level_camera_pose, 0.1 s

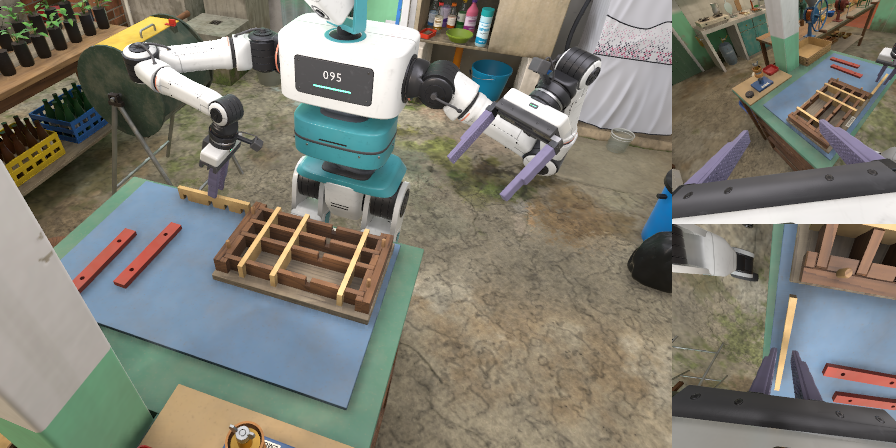R -309 763 953, -26 96 8, -31 0 -95, 26. L 287 509 696, -65 64 -41, -54 0 84, 128. Base. Camera 1701, 1 68 73, 100 -2 0
R423691488474596508469500405026 L572627424435564459446500584128 B500500500

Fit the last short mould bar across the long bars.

R423691488474596509468500405026
